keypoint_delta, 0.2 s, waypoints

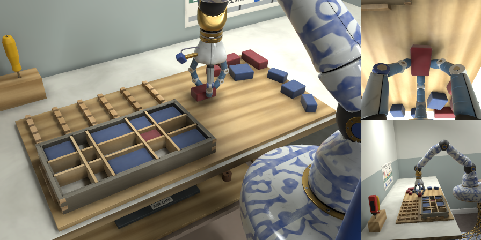R 82 578 921, 1 100 0, 2 0 100, 36, tips 0 -30 146, 23 16 146, -18 10 144. Base. Camera 1427, 0 60 80, 100 0 0

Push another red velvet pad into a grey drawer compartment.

R494467494501500515500501486t500511496i489489495m506496497
